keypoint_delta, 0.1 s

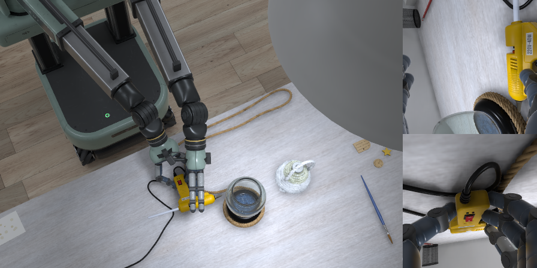R -82 1625 632, 37 76 -53, 88 -11 46, 27, tips 0 -21 144, 12 25 146, -12 21 146. L -26 1554 550, 2 63 -78, -1 78 63, 125, tips 0 68 148, 12 -74 147, -12 -74 147. Camera 1647, -1 90 44, 100 1 0

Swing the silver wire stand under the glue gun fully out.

R500500500514498506487502492t500531483i500476491m500475490 L510505512499503504499497498t500513495
